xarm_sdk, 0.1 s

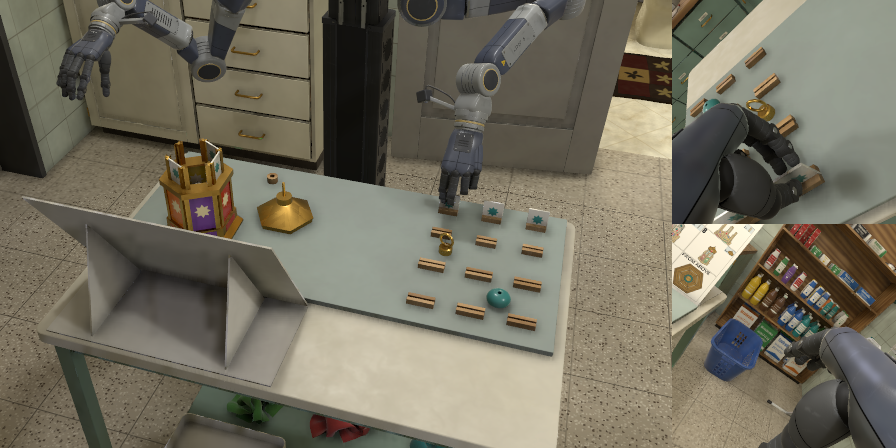R 421 -430 1005, 42 4 -90, 90 9 43, 96, tips 15 -12 123, 21 106 124, 4 106 125, -13 107 122, -28 104 102. L 359 369 898, 0 0 -100, -100 -6 0, 11, tips 15 -34 125, 24 -60 126, 6 -60 126, -10 -40 66, -21 -39 60. Base. Camera 1598 583 1813, -73 -27 -63, -35 94 1
right.set_servo_cartesian([421.1, -430.2, 1004.8, 154.7, 0.0, 95.8])
right.set_gripper_position(850)
right.move_thumb(15.0, -12.0, 123.1)
right.move_index(21.1, 105.6, 124.2)
right.move_middle(4.0, 106.3, 125.3)
right.move_ring(-12.5, 106.7, 121.6)
right.move_little(-28.1, 104.4, 102.2)
left.set_servo_cartesian([358.9, 368.9, 897.5, -179.9, 0.0, -86.6])
left.set_gripper_position(93)
left.move_thumb(15.0, -34.2, 124.7)
left.move_index(23.6, -59.8, 125.9)
left.move_middle(6.3, -59.7, 125.8)
left.move_ring(-9.7, -39.9, 66.2)
left.move_little(-21.4, -38.8, 59.8)
base.move(0.0, 0.0, 0.0)

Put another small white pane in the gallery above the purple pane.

right.set_servo_cartesian([420.9, -430.2, 1004.0, 154.7, -0.2, 95.7])
left.set_servo_cartesian([358.9, 369.3, 893.0, -180.0, 0.0, -86.1])
left.set_gripper_position(3)
left.move_thumb(15.0, -40.2, 124.7)
left.move_index(23.6, -52.8, 125.9)
left.move_middle(6.3, -53.7, 125.8)
left.move_ring(-9.8, -39.9, 66.5)
left.move_little(-21.1, -38.8, 60.1)
base.move(-0.2, 0.1, 0.0)
